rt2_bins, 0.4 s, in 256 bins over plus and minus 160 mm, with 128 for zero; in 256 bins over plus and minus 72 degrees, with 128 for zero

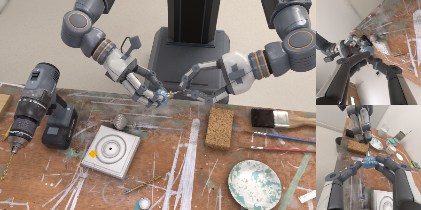R 725 -34 127, 34 82 -46, 87 -9 48, 30, tips 0 -24 145, 12 24 146, -12 23 146. L 716 35 148, 17 -89 -43, 65 43 -62, 0, tips 0 7 144, 12 -3 145, -12 -10 147. Camera 1081 48 660, -52 -13 -85, -15 99 -6

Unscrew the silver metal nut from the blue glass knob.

0 128 128 128 128 128 128 224 128 128 128 128 128 128 128 128 128 128 126 131 128 206 168 255 128 128 128 128 128 128 128 128 128
